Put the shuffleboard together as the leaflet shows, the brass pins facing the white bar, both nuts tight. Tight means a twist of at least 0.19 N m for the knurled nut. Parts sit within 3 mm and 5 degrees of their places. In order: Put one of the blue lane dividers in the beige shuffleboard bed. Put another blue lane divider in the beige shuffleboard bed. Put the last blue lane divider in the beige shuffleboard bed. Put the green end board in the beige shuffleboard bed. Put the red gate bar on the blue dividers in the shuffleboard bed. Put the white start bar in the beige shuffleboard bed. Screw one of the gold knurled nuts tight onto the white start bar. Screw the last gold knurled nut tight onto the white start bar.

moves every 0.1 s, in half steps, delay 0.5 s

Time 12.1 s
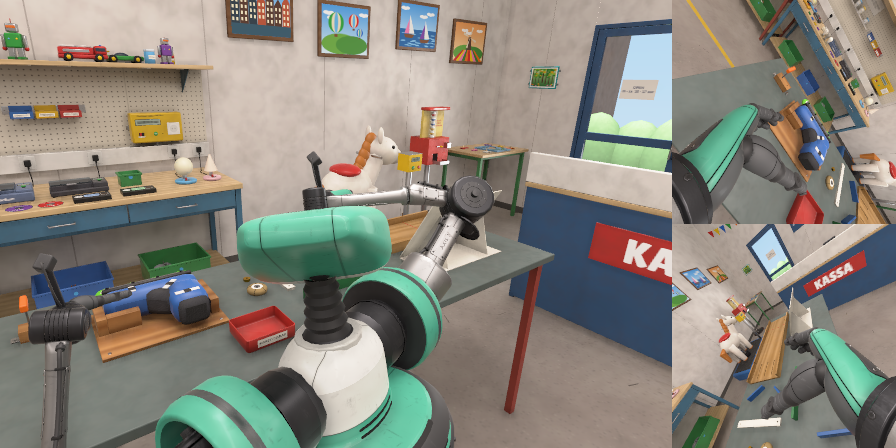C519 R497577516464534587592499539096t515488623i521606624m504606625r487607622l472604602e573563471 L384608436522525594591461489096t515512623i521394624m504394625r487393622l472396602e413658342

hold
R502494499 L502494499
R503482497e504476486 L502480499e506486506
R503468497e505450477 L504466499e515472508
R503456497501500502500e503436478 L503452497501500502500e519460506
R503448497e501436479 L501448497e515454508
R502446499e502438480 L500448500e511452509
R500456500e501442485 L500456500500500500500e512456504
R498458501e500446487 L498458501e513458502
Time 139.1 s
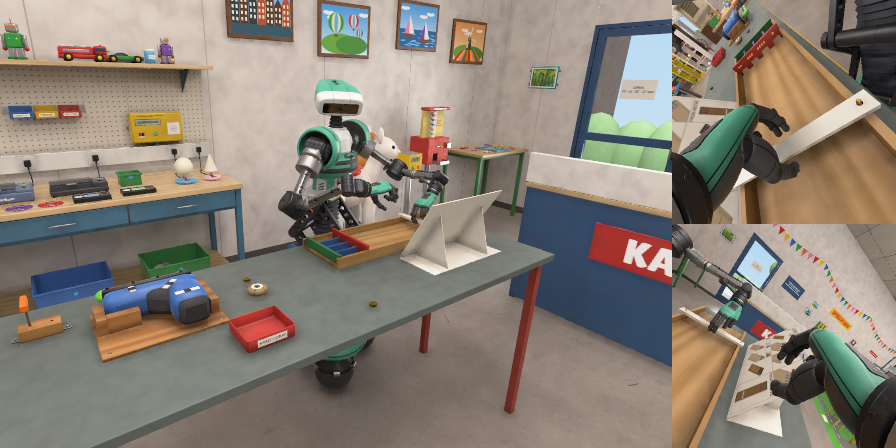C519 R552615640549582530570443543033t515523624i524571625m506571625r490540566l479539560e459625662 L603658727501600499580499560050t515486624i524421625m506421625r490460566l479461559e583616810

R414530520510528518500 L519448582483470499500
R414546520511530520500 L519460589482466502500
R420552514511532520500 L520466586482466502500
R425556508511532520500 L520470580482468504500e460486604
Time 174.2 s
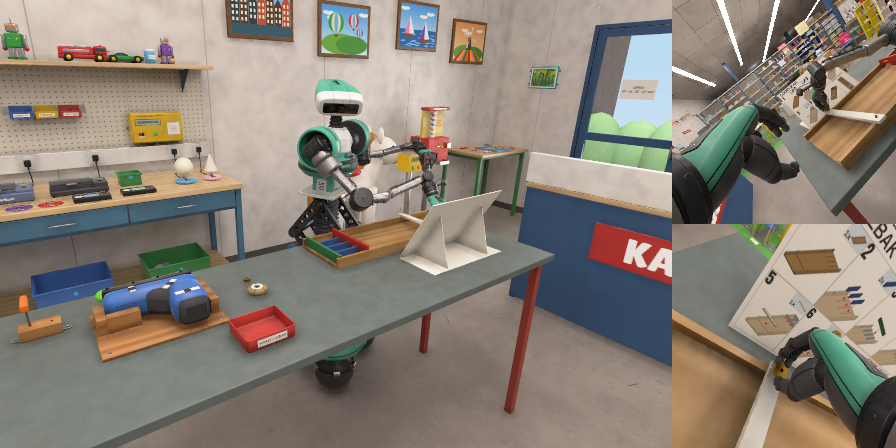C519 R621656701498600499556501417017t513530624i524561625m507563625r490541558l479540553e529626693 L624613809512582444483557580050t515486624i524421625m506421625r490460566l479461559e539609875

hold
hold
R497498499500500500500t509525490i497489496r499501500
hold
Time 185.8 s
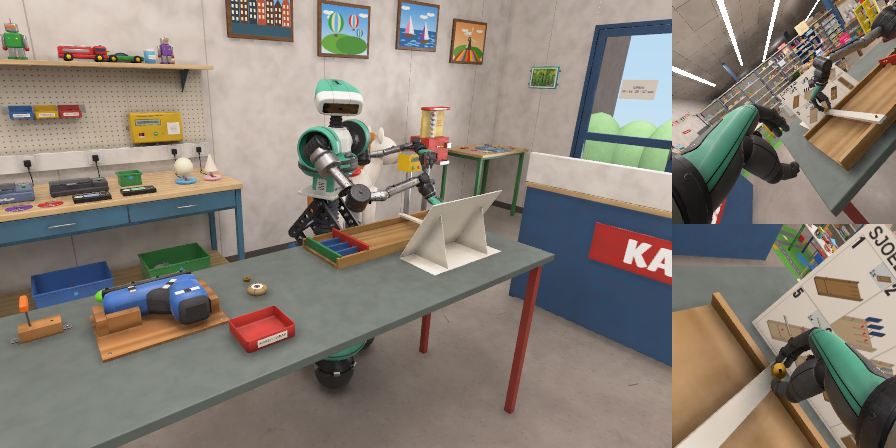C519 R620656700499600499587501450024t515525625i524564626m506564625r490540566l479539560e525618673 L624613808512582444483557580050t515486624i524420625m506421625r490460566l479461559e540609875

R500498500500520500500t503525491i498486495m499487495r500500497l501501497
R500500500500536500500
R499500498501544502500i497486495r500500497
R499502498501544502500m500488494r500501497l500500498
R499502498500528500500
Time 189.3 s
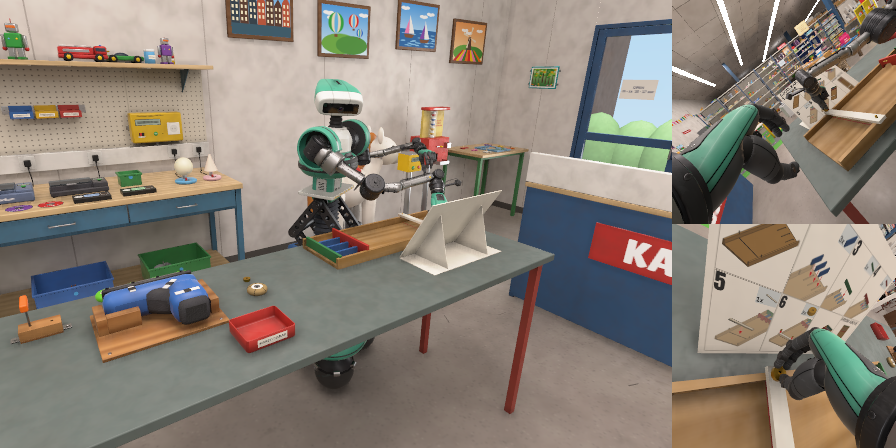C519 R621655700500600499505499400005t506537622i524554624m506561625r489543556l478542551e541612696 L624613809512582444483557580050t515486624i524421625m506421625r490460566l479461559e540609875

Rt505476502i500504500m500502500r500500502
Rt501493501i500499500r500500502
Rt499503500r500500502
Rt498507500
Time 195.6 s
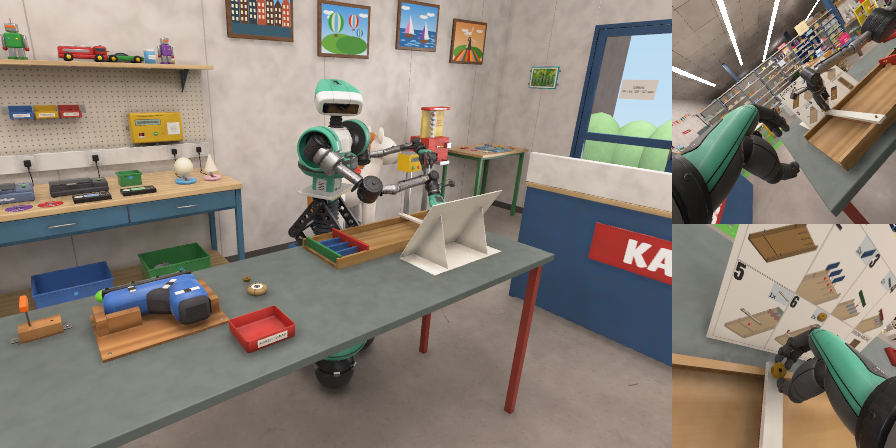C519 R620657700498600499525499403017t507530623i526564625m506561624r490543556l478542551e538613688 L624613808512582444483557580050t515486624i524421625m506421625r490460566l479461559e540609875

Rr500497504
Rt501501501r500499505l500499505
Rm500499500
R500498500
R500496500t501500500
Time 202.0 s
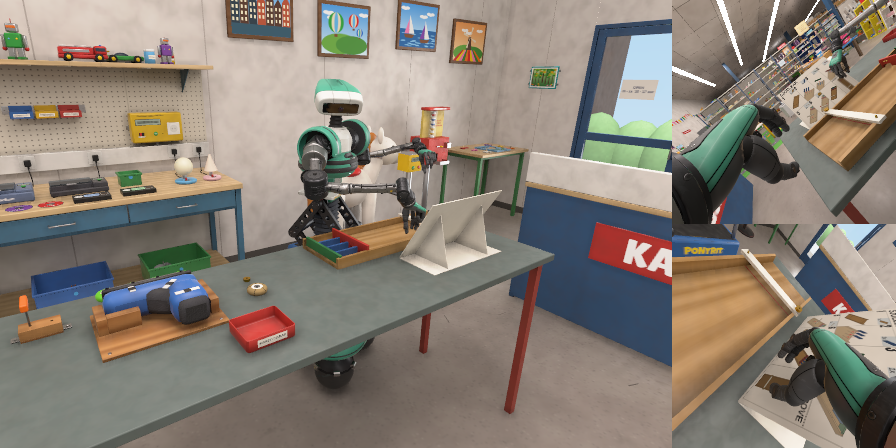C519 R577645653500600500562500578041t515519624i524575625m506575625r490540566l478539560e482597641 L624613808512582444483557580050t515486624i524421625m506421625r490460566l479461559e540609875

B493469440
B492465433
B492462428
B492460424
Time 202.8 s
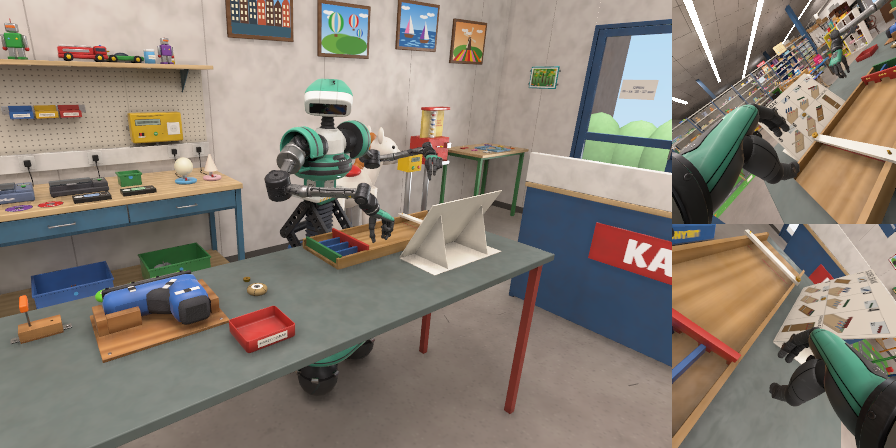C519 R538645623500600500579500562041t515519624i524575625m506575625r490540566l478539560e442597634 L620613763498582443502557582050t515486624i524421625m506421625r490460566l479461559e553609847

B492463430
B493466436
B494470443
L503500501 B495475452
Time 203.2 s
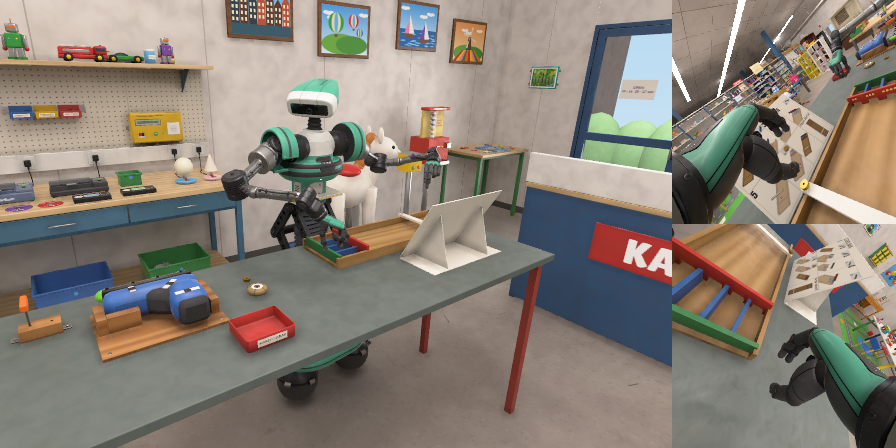C519 R492645603500600500591500541041t515519624i524575625m506575625r490540566l478539560e402597635 L605613719485582445522557579050t515486624i524420625m506421625r490460566l479461559e560609817

B497480462
B498486472
B499491484
hold
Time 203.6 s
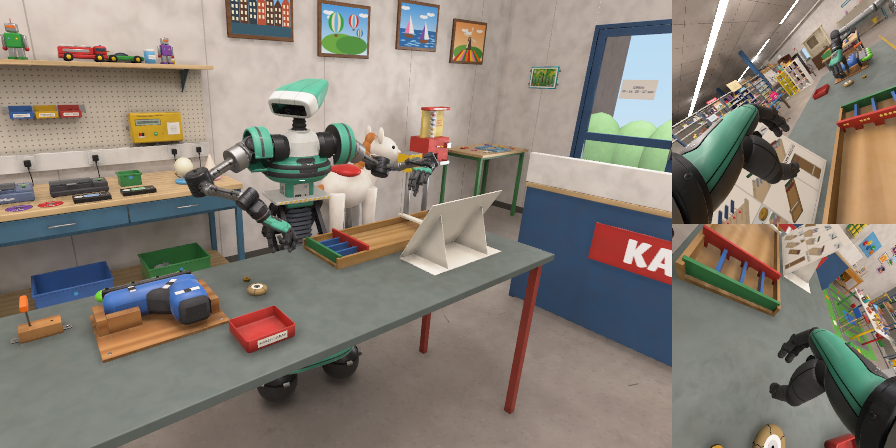C519 R448645594501600500598499521041t515519624i524575625m506575625r490540566l478539560e367597645 L582613685474582449538557573050t515486624i524421625m506421625r490460566l479461559e560609789

hold
hold
hold
hold
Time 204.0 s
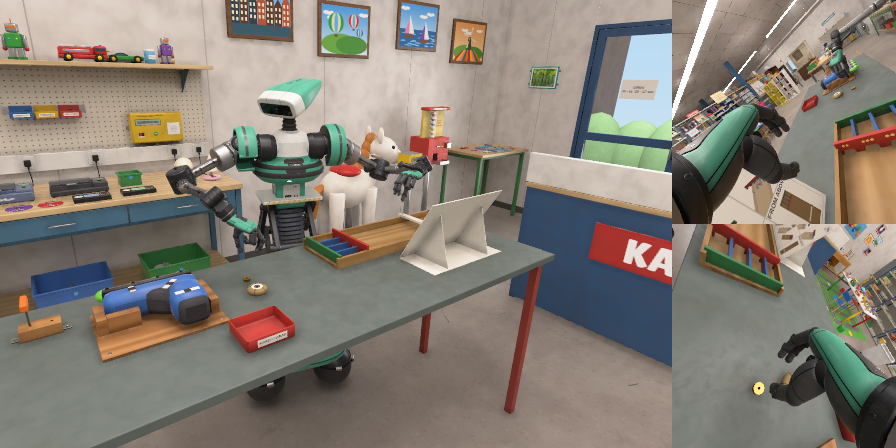C519 R422645594501600500600499509041t515519624i524575625m506575625r490540566l478539560e349597654 L567612667468582453547557568050t515486624i524420625m506421625r490460566l479461559e557609774

hold
hold
hold
R501512497
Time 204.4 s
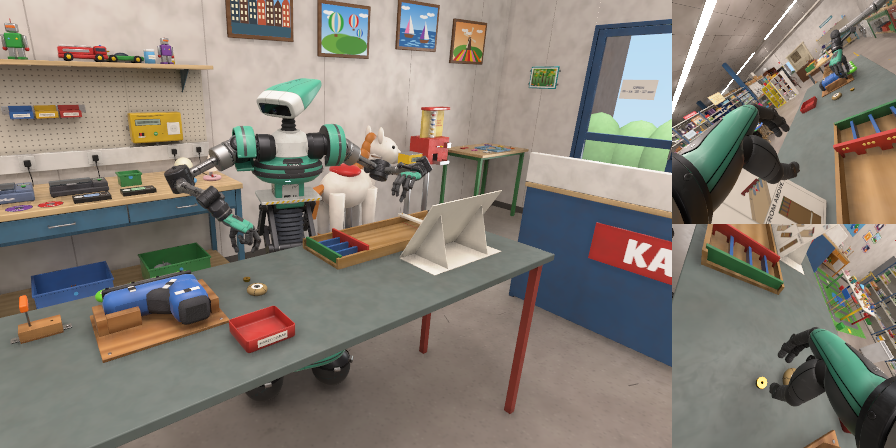C519 R421645594500600500600500508041t515519624i524575625m506575625r490540566l478539560e347597655 L566613666467582453547557567050t515486624i524421625m506421625r490460566l479461559e557609772

R500528494
R499544490
R498556488500498500500
R500564487
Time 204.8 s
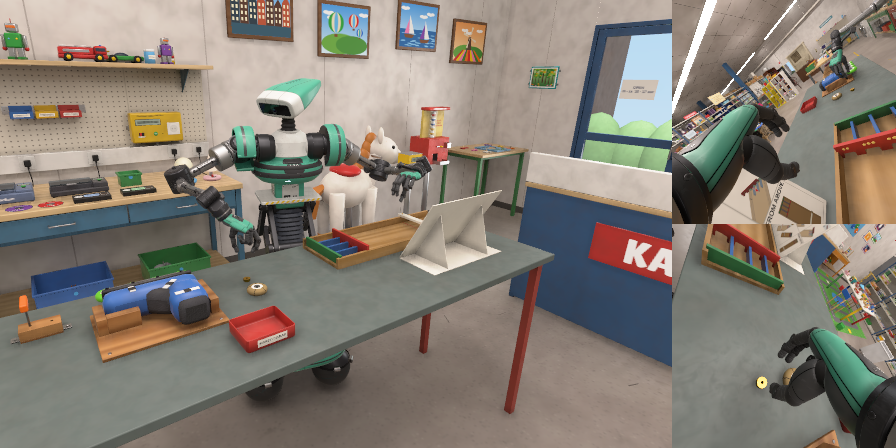C519 R421645594500600500600500508041t515519624i524575625m506575625r490540566l478539560e347597654 L566613666467582453547557567050t515486624i524421625m506421625r490460566l479461559e557609773

R500566487498498501500
R499562492
R499552496t500503500i500497500m500498500
R499536498t500505500i500495500m500495500
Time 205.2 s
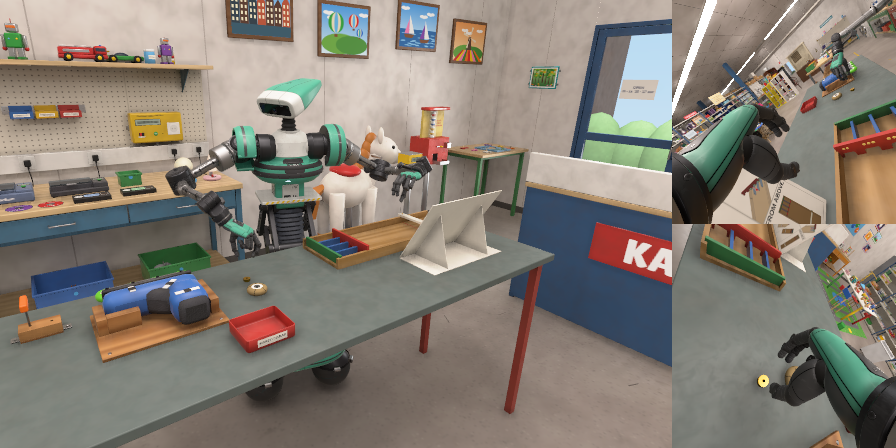C519 R421651592500600500600500508041t515519624i524575625m506575625r490540566l478539560e349599654 L566613666467582453547557567050t515486624i524421625m506421625r490460566l479461559e557609773

R500524500t500505500i500495500
R501512502t500505500i500495500m500496500
Rt500504500i500495500m500496500
Rt500504500i500495500m500496500
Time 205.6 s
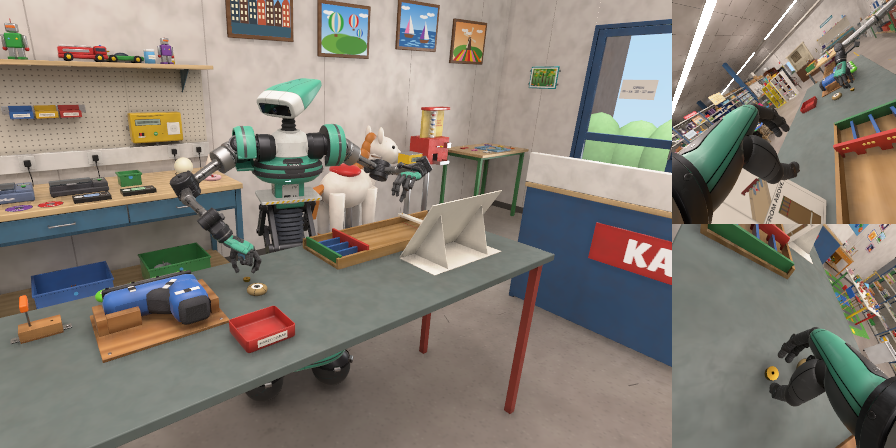C519 R421665590500600500599500510041t515519624i524575625m506575625r490540566l478539560e353604653 L566613666467582453547557567050t515486624i524421625m506421625r490460566l479461559e557609773

Rt500504500i500495500m500496500
Rt500504500i500495500m500495500
Rt500504500i500495500m500495500
Rt500504500i500495500m500495500
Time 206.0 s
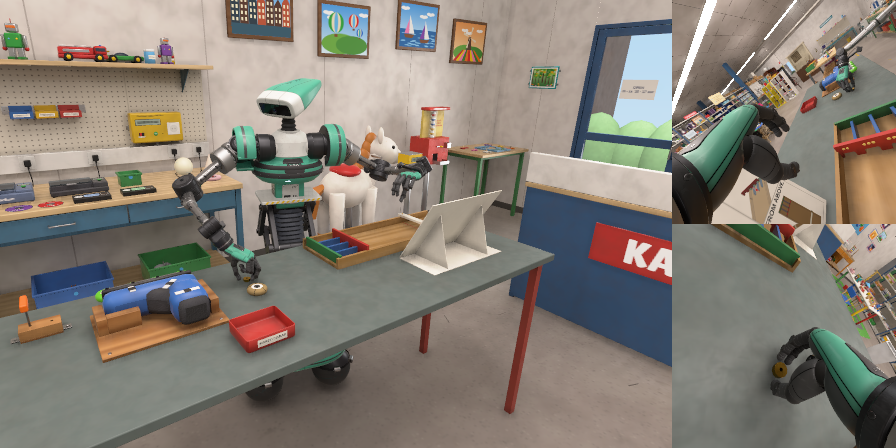C519 R421671590500600500599500510031t515524624i524569625m506570625r490540566l478539560e354607653 L566613666467582453547557567050t515486624i524421625m506421625r490460566l479461559e557609773

Rt500503499i500498499m500499499
Rt501510497i499496498m500497498r500500498l501501498
Rt501517495i499494497m500494497r500500497
Rt502518494i499492497m499493497l501501497
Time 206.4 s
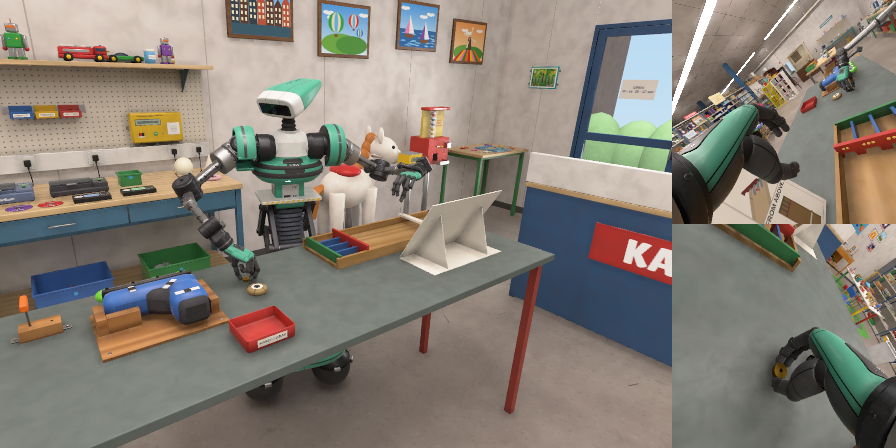C519 R421671590500600500599500510022t515528624i524564625m506566625r490540566l478539560e354607653 L566613666467582453547557567050t515486624i524421625m506421625r490460566l479461559e557609773

Rt501517495m499492497r500500497l501500497
R500496500r500500497
R500484500i498492498r500500497l500500498
R503466501r500500497l500500498
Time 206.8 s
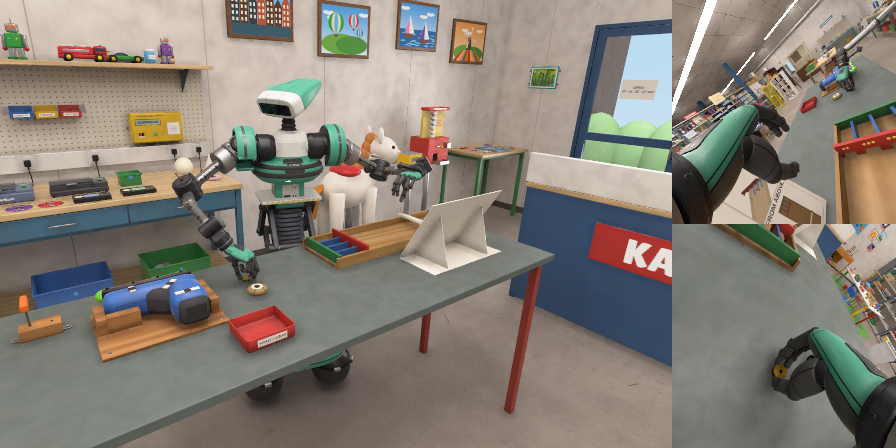C519 R421670590500600499599500510019t515528625i524561626m506564625r490540566l478539560e354607653 L566613666467582453547557567050t515486624i524421625m506421625r490460566l479461559e557609773

R515454508500496500500
R532448515500492500500r500501497l500501498
R557452526500484500500e515490482
R579462535501478502500
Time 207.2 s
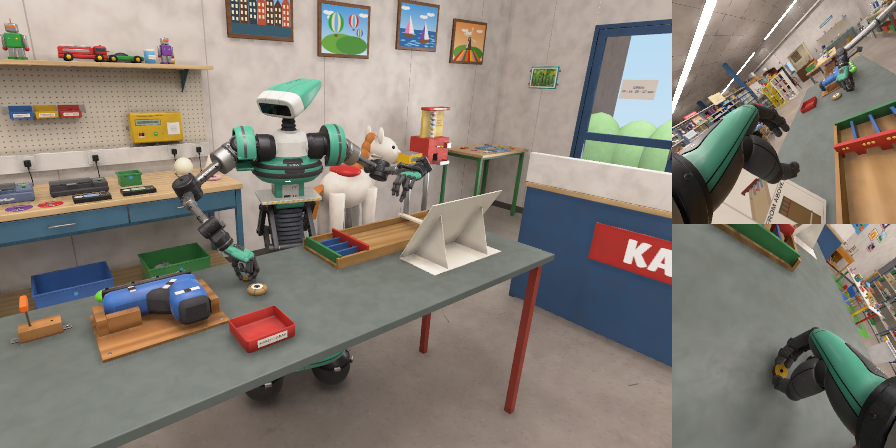C519 R421670590500600500599500510016t515531624i524561625m506564625r490540562l479539556e354607653 L566613666467582453547557567050t515486624i524421625m506421625r490460566l479461559e557609773

R590472542503472501500r499501498l500501498
R592480543502470499500
R593480541499468498500
R592480543500468500500r500502499
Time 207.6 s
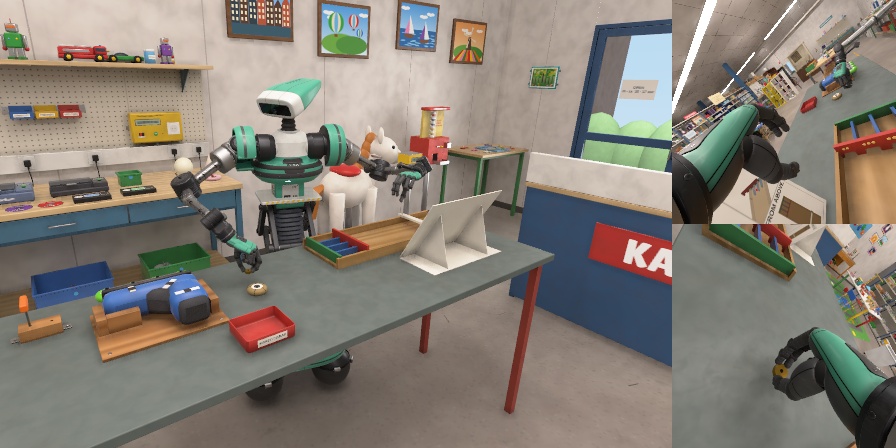C519 R424662591500600499599500513016t515531624i524561625m506564625r490540559l479540554e353604653 L566613666467582453547557567050t515486624i524421625m506421625r490460566l479461559e557609773

R592480543500468500500
R594482543500466500500
R593482541500466500500e580496474
R592480543500468500500e581490478
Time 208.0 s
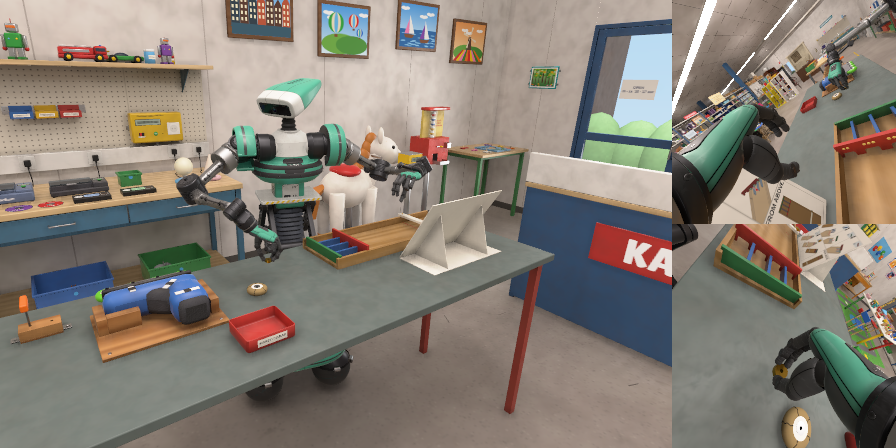C519 R442655600500600500595500532016t515531624i524561625m506564625r490541557l478541551e362606647 L566613666467582453547557567050t515486624i524421625m506421625r490460566l479461559e557609773

R590480542500472500500
R585482540500474500500
R573484535499480498500
R560486529499486498500
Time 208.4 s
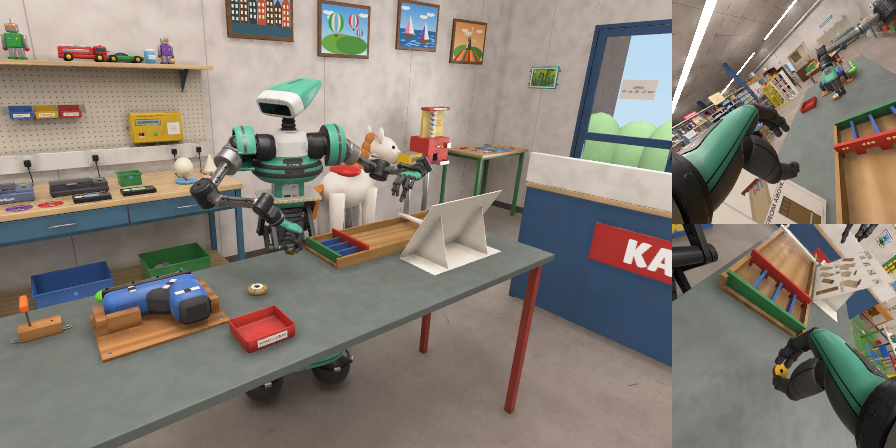C519 R460652608500600500586500552016t515531624i524561625m506564625r490543556l478541551e378608641 L566613666467582453547557567050t515486624i524421625m506421625r490460566l479461559e557609773

R544490519500490500500
R530494513
R515496508
R505498503
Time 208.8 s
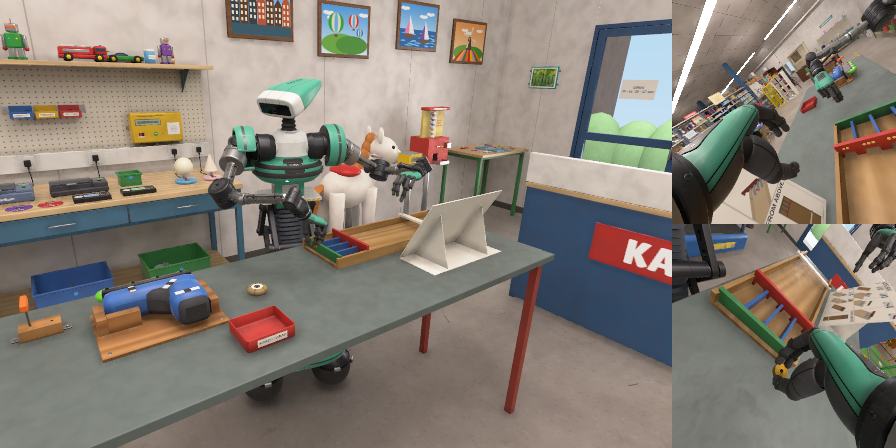C519 R482647618499600500570500572016t515531624i524561625m506564625r490543556l478541551e397606638 L566613666467582453547557567050t515486624i524421625m506421625r490460566l479461559e557609773

hold
hold
B499501502
B498505509
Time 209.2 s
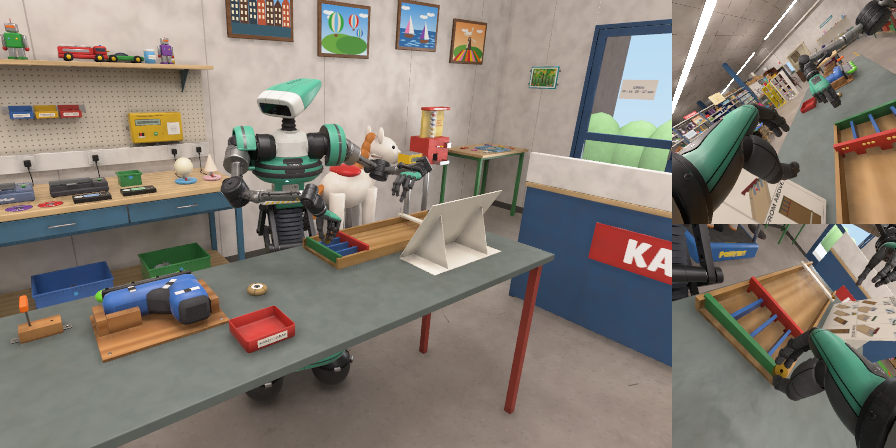C519 R492645622499600500564500577016t515531624i524561625m506564625r490543556l478541551e407604638 L566613666467582453547557567050t515486624i524421625m506421625r490460566l479461559e557609773

B496511519
B493517528
B490523538
B487528547
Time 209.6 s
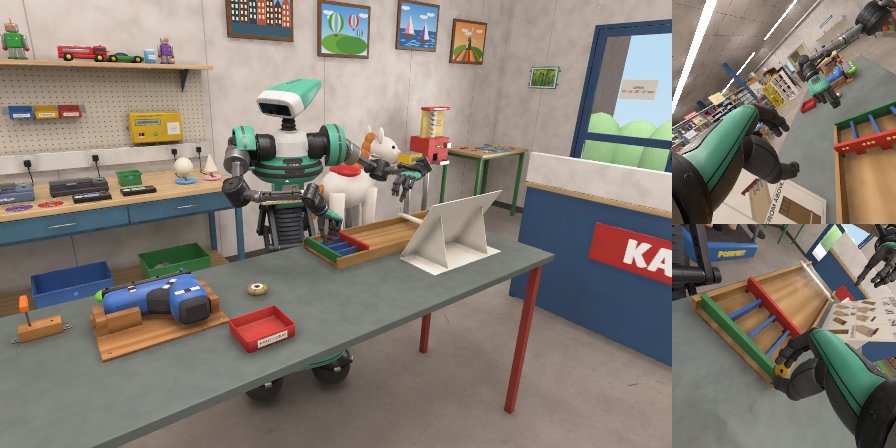C519 R493645623500600500564500577016t515531624i524561625m506564625r490543556l478541551e407604638 L566613666467582453547557567050t515486624i524421625m506421625r490460566l479461559e557609773

B485532554
B483535560
B482538565
B481540569
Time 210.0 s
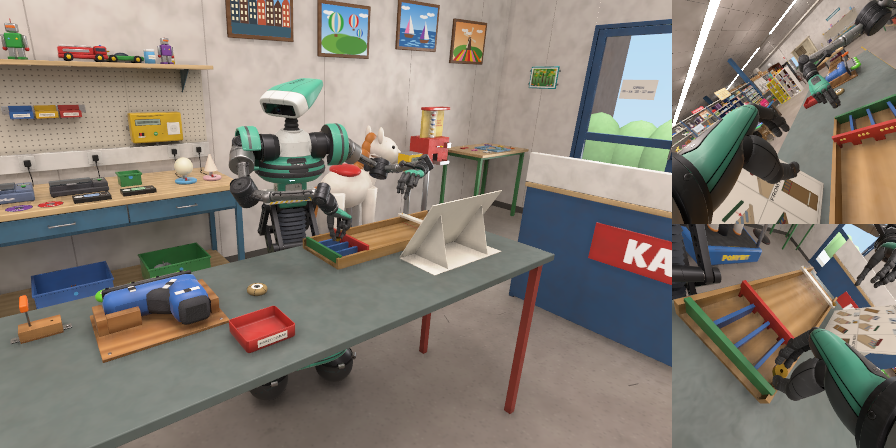C519 R504645630500600500559500581016t515531624i524561625m506564625r490543556l478541551e415604639 L574613678471582451542557570050t515486624i524420625m506421625r490460566l479461559e558609782

B480542572
B479543574
B479542573
B480541570
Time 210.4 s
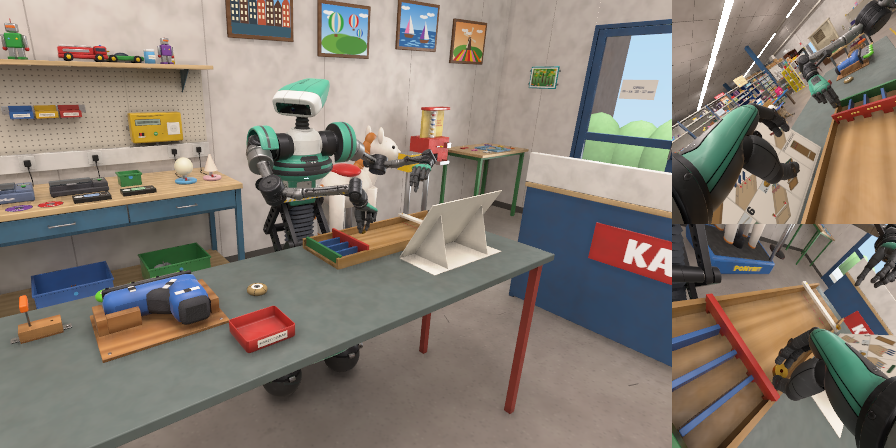C519 R531645653500600500544500590016t515531624i524561625m506564625r490543556l478541551e440604647 L592613712479582447530557577050t515486624i524421625m506421625r490460566l479461559e558609810

B481539567
B483536563
B485533557
B487529549
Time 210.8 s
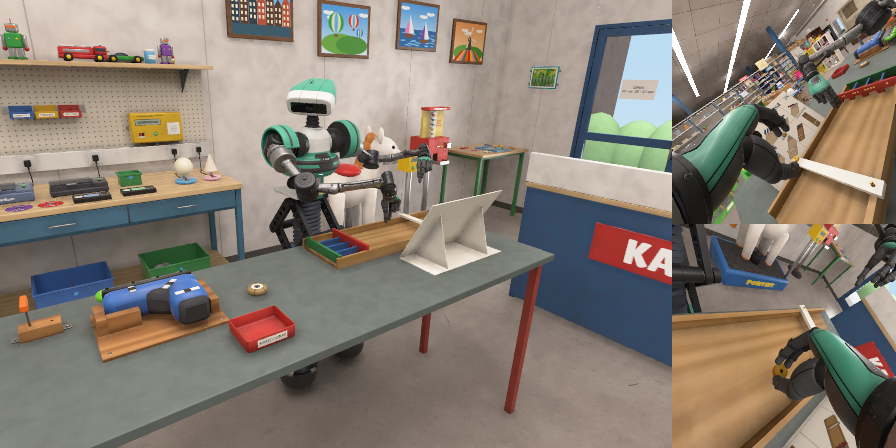C519 R556645684500600500526500597016t515531624i524561625m506564625r490543556l478541551e471604662 L604613753490582444515557581050t515486624i524421625m506421625r490460566l479461559e551609847

B489524541
B492519532
B494514523
B497508513
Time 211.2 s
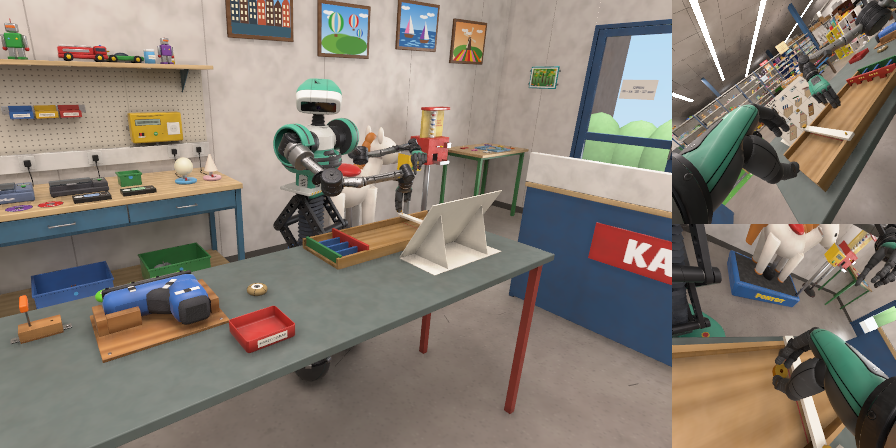C519 R577645726500600500504500600016t515531624i524561625m506564625r490543556l478541551e497604683 L608613805503582443496557582050t515486624i524421625m506421625r490460566l479461559e537609880

hold
hold
Rt500515495i499491497
hold
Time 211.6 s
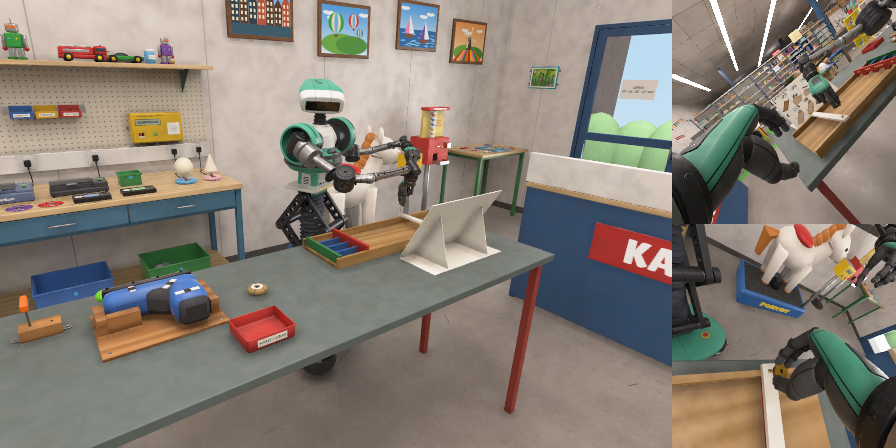C519 R583645749500600499492501600016t515531624i524561625m506564625r490543556l478541551e510604698 L606613831509582443487558581050t515486624i524421625m506421625r490460566l479461559e525609898

hold
R499506503
R500514500500498500500
R499516498
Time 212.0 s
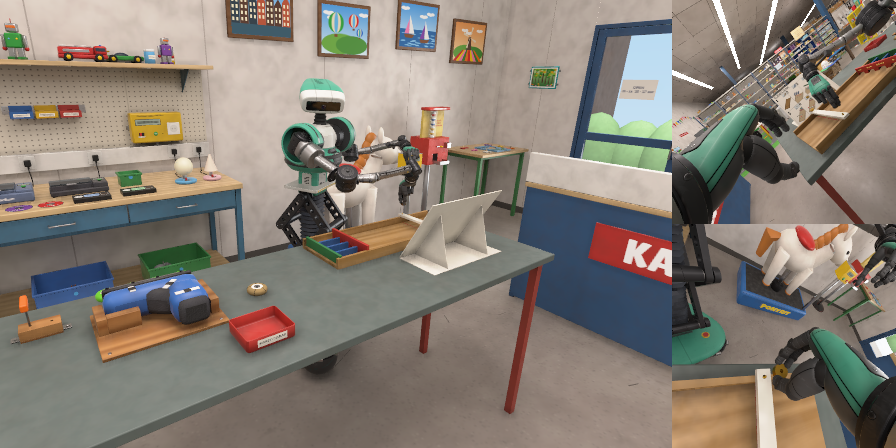C519 R584645751500600500491500600016t515531624i524561625m506564625r490543556l478541551e513604701 L605613833510582444486557581050t515486624i524421625m506421625r490460566l479461559e523609902

R500512500
R501508502t503516496m500491497
hold
hold
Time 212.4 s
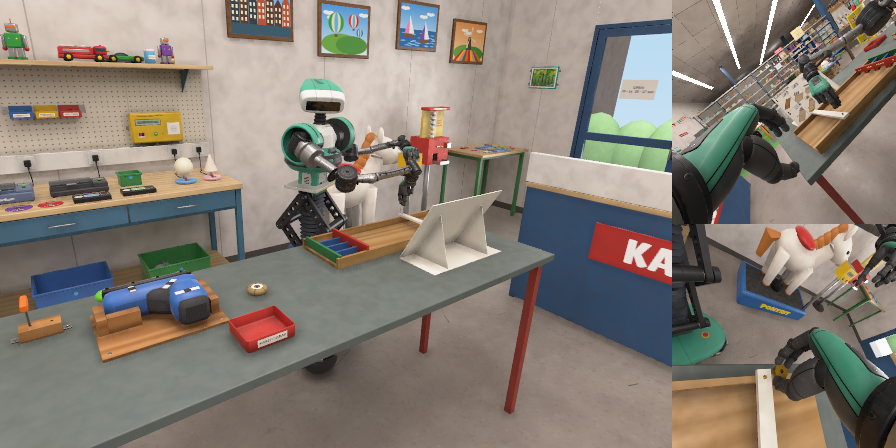C519 R584646751500600500491500600016t514531624i524560625m506564625r490543556l478541551e512604701 L605613833510582444486557581050t515486624i524421625m506421625r490460566l479461559e523609902

hold
R497508497499500498500
R497518497501500497500
R495522497501500497500
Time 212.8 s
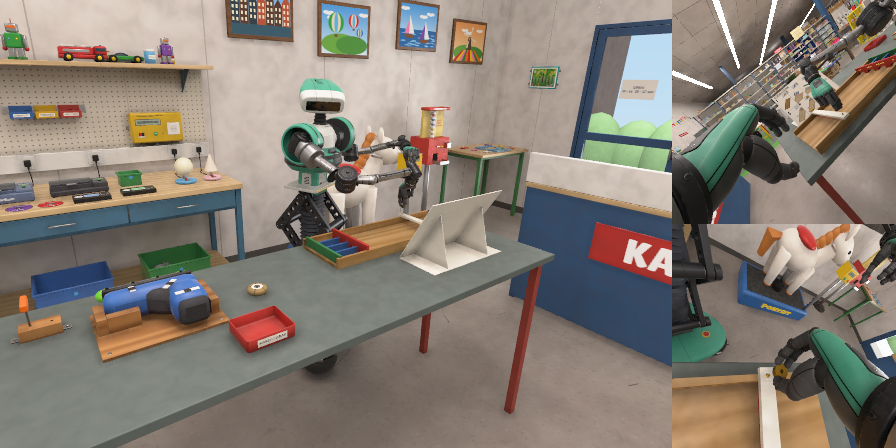C519 R584649751500600500490500599016t514530624i524560625m506564625r490543556l478541551e512605702 L605613833510582444486557581050t515486624i524421625m506421625r490460566l479461559e523609902

R497520497501500497500
R497514499501500497500
R499510498
R500506500500508500500
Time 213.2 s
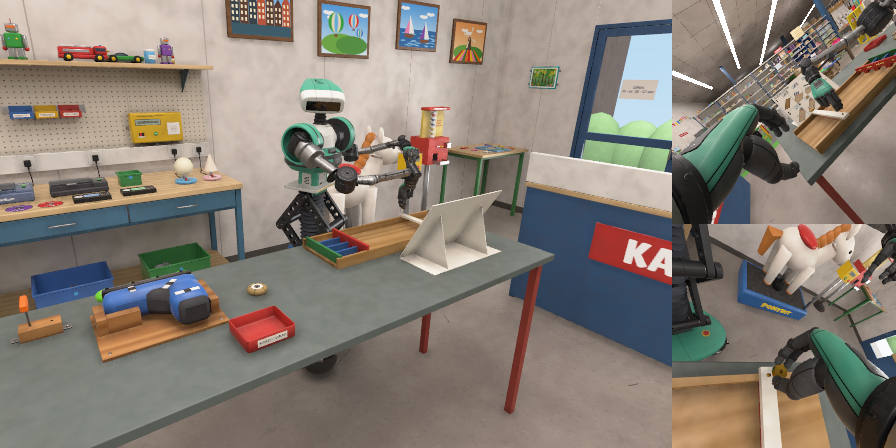C519 R584650751501600500490500599016t515530625i524560625m506563625r490543556l478541551e512606702 L605613833510582444486557581050t515486624i524421625m506421625r490460566l479461559e523609902

R500504500500516500500
R498502501500526500500
R498502501502534499500
R497502499501536497500
